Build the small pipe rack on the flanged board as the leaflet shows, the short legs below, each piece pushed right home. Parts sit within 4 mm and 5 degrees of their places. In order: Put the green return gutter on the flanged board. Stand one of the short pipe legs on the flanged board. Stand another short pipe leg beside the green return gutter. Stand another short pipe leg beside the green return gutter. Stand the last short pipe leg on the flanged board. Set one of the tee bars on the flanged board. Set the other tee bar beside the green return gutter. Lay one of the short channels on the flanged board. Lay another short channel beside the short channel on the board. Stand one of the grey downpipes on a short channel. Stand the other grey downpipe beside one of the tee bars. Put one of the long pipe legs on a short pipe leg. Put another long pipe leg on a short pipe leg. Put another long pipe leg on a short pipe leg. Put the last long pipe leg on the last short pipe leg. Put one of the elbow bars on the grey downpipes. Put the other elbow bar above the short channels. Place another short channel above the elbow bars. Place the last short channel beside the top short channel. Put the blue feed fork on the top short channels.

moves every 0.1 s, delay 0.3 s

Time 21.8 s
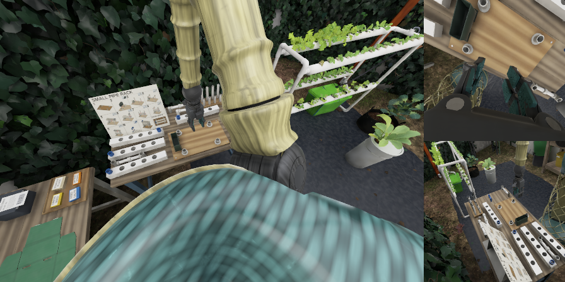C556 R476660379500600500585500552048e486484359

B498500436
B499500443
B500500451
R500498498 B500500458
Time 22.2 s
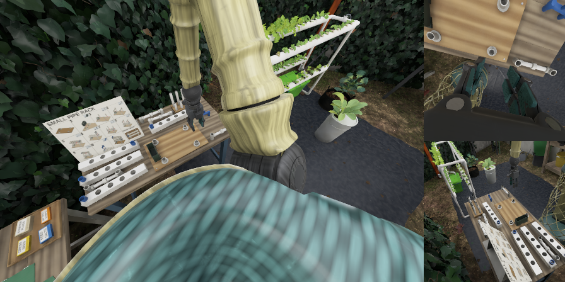C556 R475660380500600500585500552048e483484361

B500500465
R500498497 B501500473
R496501500 B501500481
B501500490
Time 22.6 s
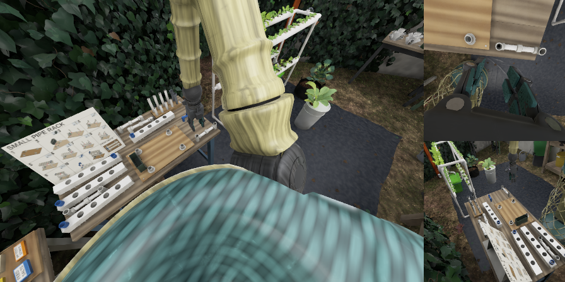C556 R475660379500600500585500552048e485484359

R499500500
hold
hold
hold
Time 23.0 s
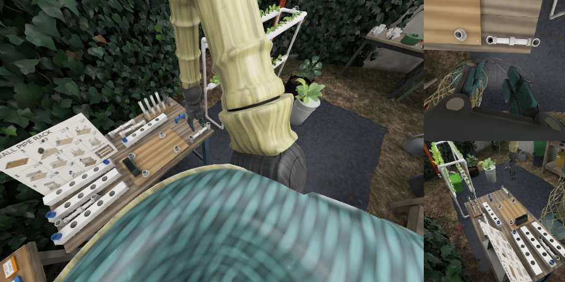C556 R475660378500600500585500552048e485484359

hold
hold
hold
hold
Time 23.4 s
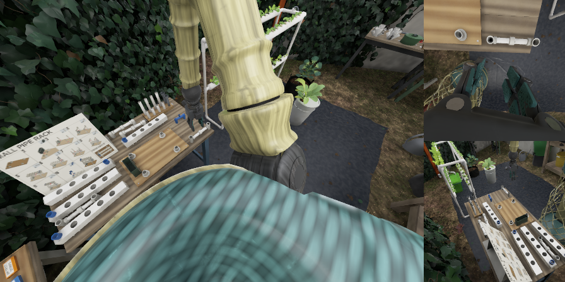C556 R476660378500600500585500552048e486484359

hold
hold
R490502509500499500486
R479503519
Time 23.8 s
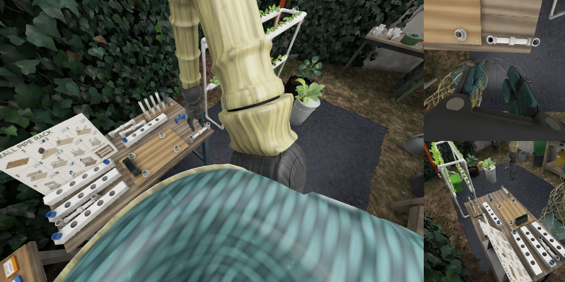C556 R475660379500600500585500552048e486484359

R468505529500498500500
R462507534500497500500
R461508537500497500500
R461507537500496500500
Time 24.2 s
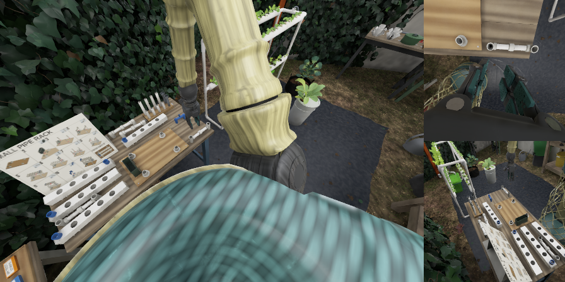C556 R467661386500600500584500554034e482487360

R461507536501496501500
R460507536501496501500
R460507536500496500500
R460507536500496500500
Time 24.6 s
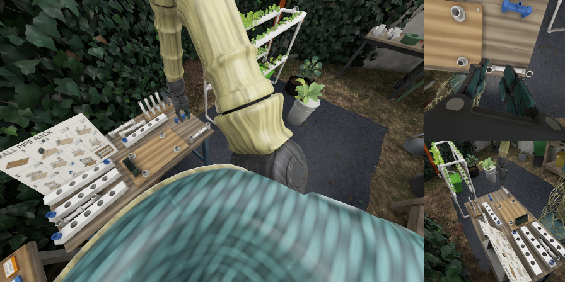C556 R450665402500600500581500558034e475496364

R460507537501497501500
R461507537501497501500
R461507536501496501500
R461507536501496501500
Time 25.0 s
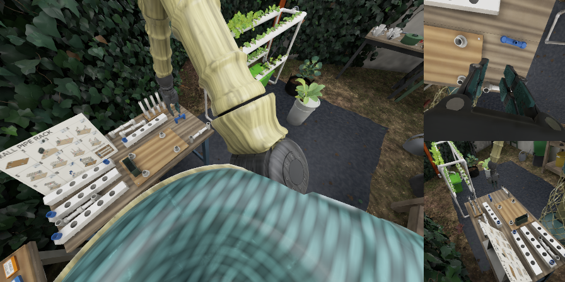C556 R432668419501600500578500563034e468507369

R461507536501496500500
R461507536500496500500
R461508536500497501500
R461509536501497501500
